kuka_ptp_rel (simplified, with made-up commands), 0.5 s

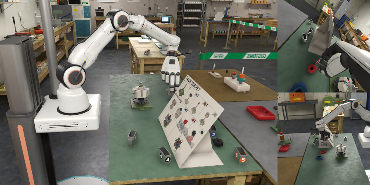R joints -29 42 74 -62 110 104, 626 178 993, 2 0 -100, -24 -97 0, 23, tips 22 45 176, 34 90 178, 8 90 177, -14 61 79, -31 59 72. Torso joints 569. Base. Camera 269 -1055 1489, 11 92 -38, 99 -11 1

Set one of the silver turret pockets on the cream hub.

PTP_REL {A1 3.08, A2 -4.94, A3 4.61, A4 10.86, A5 13.40, A6 21.84}
GRIP(8.2)
